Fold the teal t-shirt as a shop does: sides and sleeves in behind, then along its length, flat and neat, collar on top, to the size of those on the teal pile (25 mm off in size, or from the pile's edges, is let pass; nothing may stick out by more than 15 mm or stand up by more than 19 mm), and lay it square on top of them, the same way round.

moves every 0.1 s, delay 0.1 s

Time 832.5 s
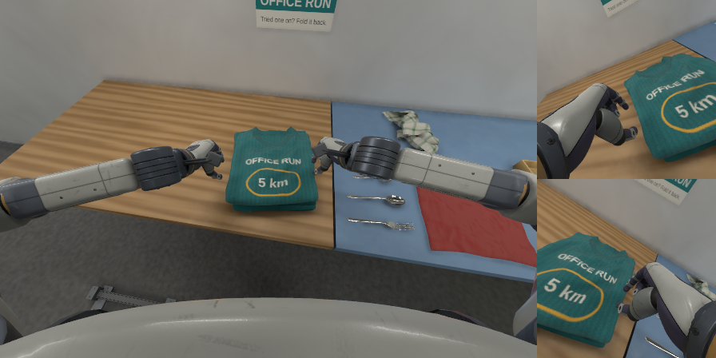C553 R534613346474596512500487599013t515527625i515566625m506543575r490540566l479539560e624569282 L463612344526595517500518402024t515480624i515426625m507457575r490460566l478461559e372571281 E500554

R512497493503500500500
R512496494503500500500
R508497496502500500500
hold
hold
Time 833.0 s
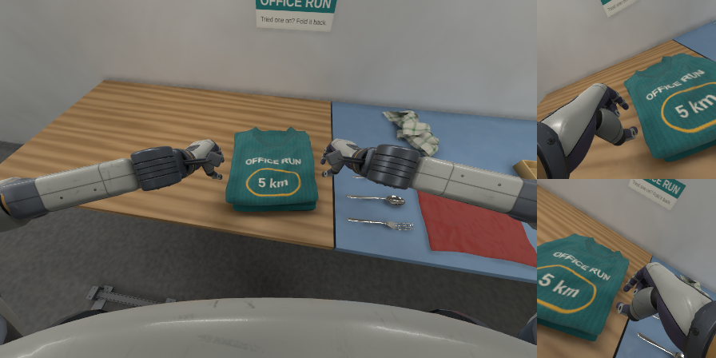C553 R539611344474595517500483599013t515527625i515566625m506543575r490540566l479539560e628567277 L463611344526595517500518402024t515480624i515426625m507457575r490460566l478461559e372571281 E500554

hold
hold
hold
R501501500
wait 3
R499501505t499497500i500504500 L507502502499507500500t501495500i500505500
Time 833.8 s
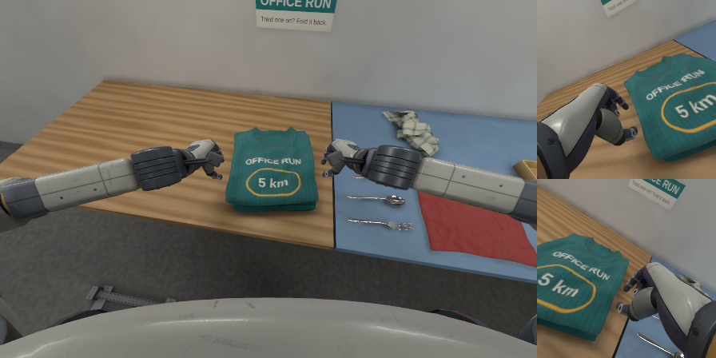C553 R539611344474595516500483599013t515527625i515566625m506543575r490540566l479539560e628567277 L463612344526595517500518402024t515480624i515426625m507457575r490460566l478461559e372571281 E500554

R498503510499500500500 L513503504498514501500e502494506
R497504514498500500500t500497500 L517504505498518502500t500495500i500505500e504493509
R497505514497500500500 L518504505498518502500t500496500i500505500e505493511
R497505513497500500500 L518505504498518501500t500497500i500505500
R497504512 L517504505498518501500t500497500i500504500
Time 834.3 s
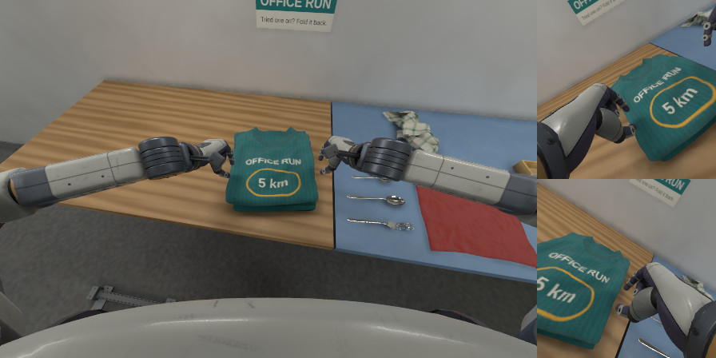C554 R538614349474596513500487599018t515523625i515570625m506544575r490540566l479539560e625568281 L471614345527596506473514405014t515474624i515433626m507457575r490460566l478461559e374569286 E500554

R497503513498500500500 L518504505498519501500t500499500
R497504513498500500500 L518504505498519501500t500492498i501509497m500500498r500500498l501500499
R498505513498500500500 L518504505498518502500t500498500i500504499m500500499r500500499l501500500
R498505512498500500500 L517504505498518502500t501492498i501508498m500500498r500500498l500500499
R497504512498500500500 L518504504498518501500t500504501i499495501m500500501r500500501l500500501
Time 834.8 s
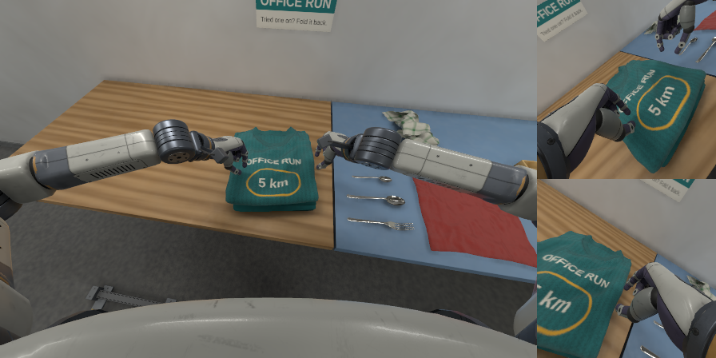C554 R537616355474596510500490600018t515523625i515570625m506544575r490540566l479539560e622569285 L480616347524597495444509418005t515468623i516441624m507457573r490460565l479461559e380566293 E500554

R497504513498500500500 L518504504499518501500t500502501i499495501
R497504513498500500500 L518504504499518501500
R498504513498500500500 L518504505498518502500
R497504513498500500500 L518504505498518502500e521498519
R498504513498500500500e493498510 L518504505498518502500e523500518
